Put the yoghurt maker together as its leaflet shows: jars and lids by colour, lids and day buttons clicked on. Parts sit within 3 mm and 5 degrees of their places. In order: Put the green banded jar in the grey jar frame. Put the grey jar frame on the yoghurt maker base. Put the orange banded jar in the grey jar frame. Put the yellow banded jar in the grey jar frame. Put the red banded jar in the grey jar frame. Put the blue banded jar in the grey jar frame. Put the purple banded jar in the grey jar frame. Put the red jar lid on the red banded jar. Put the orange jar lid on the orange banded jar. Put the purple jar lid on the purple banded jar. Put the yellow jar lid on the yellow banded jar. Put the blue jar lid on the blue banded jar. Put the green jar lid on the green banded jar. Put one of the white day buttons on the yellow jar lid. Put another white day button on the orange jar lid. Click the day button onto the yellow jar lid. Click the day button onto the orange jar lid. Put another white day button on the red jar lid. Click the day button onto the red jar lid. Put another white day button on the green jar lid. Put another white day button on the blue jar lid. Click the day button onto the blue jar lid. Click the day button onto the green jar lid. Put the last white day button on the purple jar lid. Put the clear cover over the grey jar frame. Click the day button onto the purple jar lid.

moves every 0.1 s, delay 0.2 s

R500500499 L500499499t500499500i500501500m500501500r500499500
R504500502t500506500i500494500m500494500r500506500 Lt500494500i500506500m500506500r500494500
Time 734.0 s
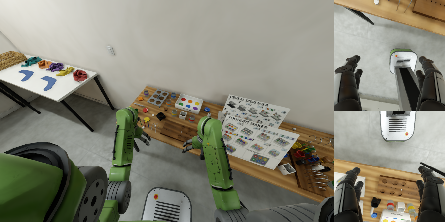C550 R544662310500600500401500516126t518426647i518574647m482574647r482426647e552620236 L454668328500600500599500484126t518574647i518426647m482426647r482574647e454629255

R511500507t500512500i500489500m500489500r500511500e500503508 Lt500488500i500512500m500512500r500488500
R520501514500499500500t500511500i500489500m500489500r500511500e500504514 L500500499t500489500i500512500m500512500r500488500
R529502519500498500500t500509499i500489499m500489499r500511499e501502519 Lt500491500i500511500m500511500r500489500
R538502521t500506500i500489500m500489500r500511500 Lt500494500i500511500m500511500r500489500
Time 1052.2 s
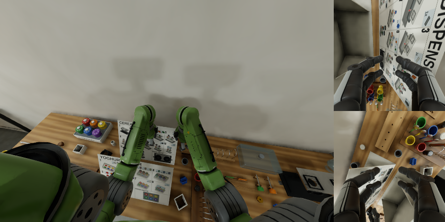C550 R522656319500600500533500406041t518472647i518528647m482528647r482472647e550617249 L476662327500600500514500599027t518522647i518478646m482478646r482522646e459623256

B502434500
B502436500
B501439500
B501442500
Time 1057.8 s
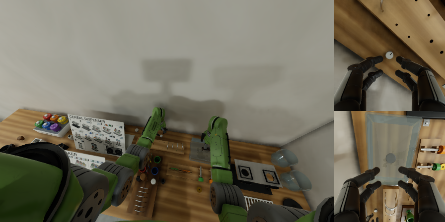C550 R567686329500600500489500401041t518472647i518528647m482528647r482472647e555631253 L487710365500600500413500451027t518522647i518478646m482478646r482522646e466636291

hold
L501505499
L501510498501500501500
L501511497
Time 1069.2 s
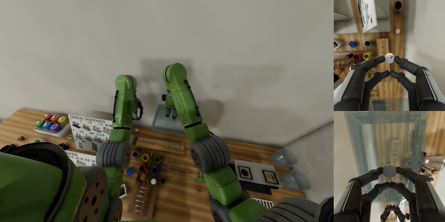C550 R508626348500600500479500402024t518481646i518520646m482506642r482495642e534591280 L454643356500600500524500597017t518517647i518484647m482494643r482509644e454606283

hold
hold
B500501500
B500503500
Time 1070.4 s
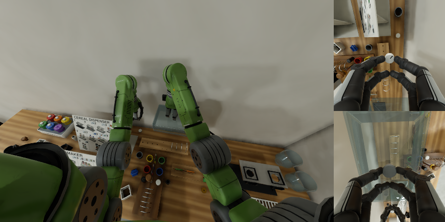C550 R508626347500600500479500402024t518481646i518520646m482506642r482495642e534591280 L454643356500600500524500597017t518517647i518484647m482494643r482509644e454606283

B499538500
B499542501
B499545501
B499548501
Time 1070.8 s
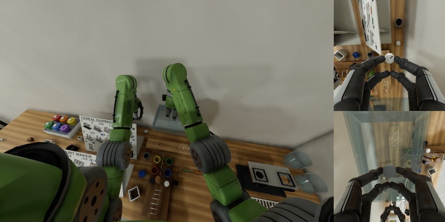C550 R508626347500600500479500402024t518481646i518520646m482506642r482495642e531591280 L454643356500600500524500597017t518517647i518484647m482494643r482509644e451606283

B499550500
B499553500
B499556501
B498558501
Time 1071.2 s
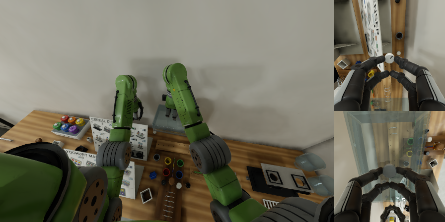C550 R508626347500600500479500402024t518481646i518520646m482506642r482495642e534591280 L454643356500600500524500597017t518517647i518484647m482494643r482509644e454606283

B498560501
L499499498 B498562501
B499564501
B498565501
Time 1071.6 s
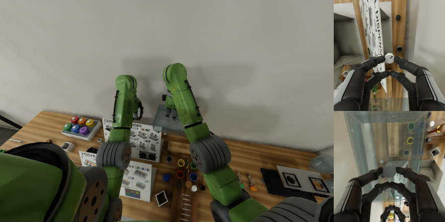C550 R508626347500600500479500402024t518481646i518520646m482506642r482495642e531591280 L454643356500600500524500597017t518517647i518484647m482494643r482509644e451606283

B498566501
B498567501
R501498498 B499567500
B499568501
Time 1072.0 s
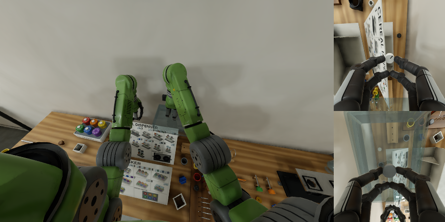C550 R508626347500600500479500402024t518481646i518520646m482506642r482495642e531591280 L454643356500600500524500597017t518517647i518484647m482494643r482509644e451606283

B498568501
B498568501
B498568501
B499567501
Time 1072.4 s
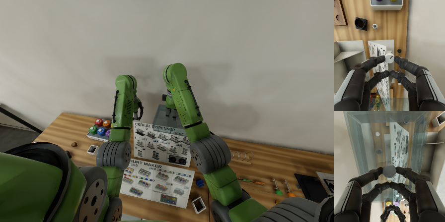C550 R508626347500600500479500402024t518481646i518520646m482506642r482495642e531591280 L454643356500600500524500597017t518517647i518484647m482494643r482509644e451606283

B498566501
B498565500
B498564501
B499563501
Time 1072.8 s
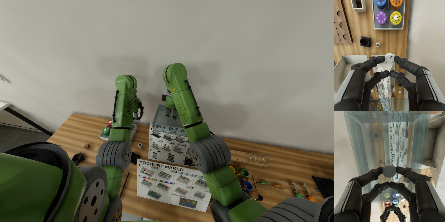C550 R508626347500600500479500402024t518481646i518520646m482506642r482495642e531591280 L454643356500600500524500597017t518517647i518484647m482494643r482509644e451606283

B499561501
B499558500
B498556501
B498554501
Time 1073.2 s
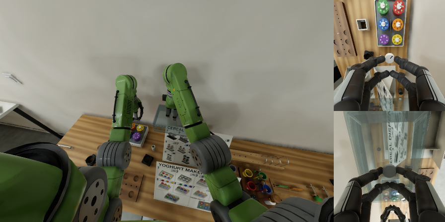C550 R509626347500600500479500402024t518481646i518520646m482506642r482495642e532591280 L454643356500600500524500597017t518517647i518484647m482494643r482509644e452606283

B499552501
B499549500
B499546500
B499542500
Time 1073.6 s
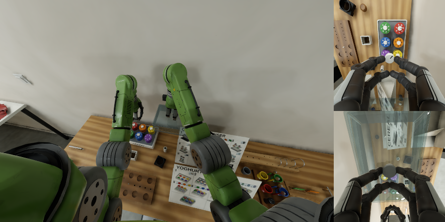C550 R509626347500600500479500402024t518481646i518520646m482506642r482495642e535591280 L454643356500600500524500597017t518517647i518484647m482494643r482509644e455606283

B499539501
B499536501
B499532501
B499528500
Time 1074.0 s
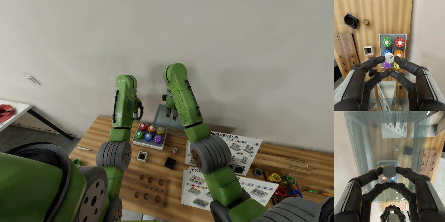C550 R509626347500600500479500402024t518481646i518520646m482506642r482495642e533591280 L455644356500600500524500597017t518517647i518484647m482494643r482509644e453605283

B499525500
B500521500
B500517500
B500513500
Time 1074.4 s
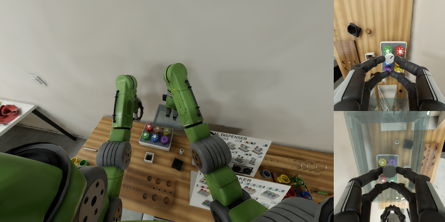C550 R509626347500600500479500402024t518481646i518520646m482506642r482495642e534591280 L455643356500600500524500597017t518517647i518484647m482494643r482509644e454606283

B500509500
B500505500
hold
hold
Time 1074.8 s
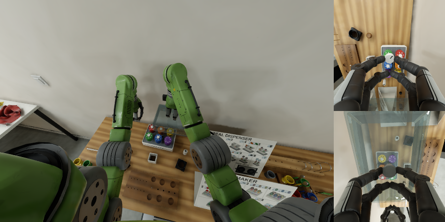C550 R509626347500600500479500402024t518481646i518520646m482506642r482495642e535591280 L455644356500600500524500597017t518517647i518484647m482494643r482509644e455605283

hold
hold
hold
R509498501 L506505496500503500500e502510501
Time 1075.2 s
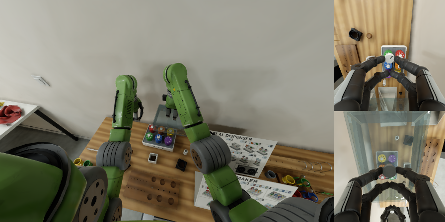C550 R508626348500600500479500402024t518481646i518520646m482506642r482495642e534591280 L454643356500600500524500597017t518517647i518484647m482494643r482509644e454606283

R520498503 L513512492500506500500
R534499504 L522520488500510500500
R545499504 L529525486500513500500
R554502503 L534531482500516500500
